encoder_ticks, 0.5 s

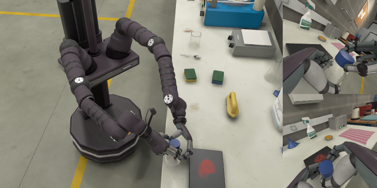R joints 23 79 71 29 124 -45 -162, 888 -126 135, 14 69 -71, 98 -20 0, 56, tips 15 7 140, 24 77 140, 7 78 140, -9 32 70, -22 32 62. L joints -6 76 23 45 12 2 17, 888 -118 60, 27 -87 -42, -96 -29 0, 62, tips 15 -2 140, 21 -79 141, 3 -79 140, -12 -79 136, -28 -75 121. Torso joints 525. Camera 1390 -688 1209, -56 43 -71, 61 79 -1
2305,2947,2860,2377,3455,1535,208,56,15,7,140,24,77,140,7,78,140,-9,32,70,-22,32,62,1983,2918,2306,2557,2182,2072,2246,62,15,-2,140,21,-79,141,3,-79,140,-12,-79,136,-28,-75,121,525

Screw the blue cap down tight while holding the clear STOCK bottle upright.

2308,2944,2856,2386,3450,1541,222,44,15,12,140,24,70,140,6,70,140,-9,32,70,-22,32,62,1982,2920,2304,2553,2181,2076,2248,47,17,-32,136,20,-61,137,4,-68,137,-12,-74,135,-28,-75,121,525
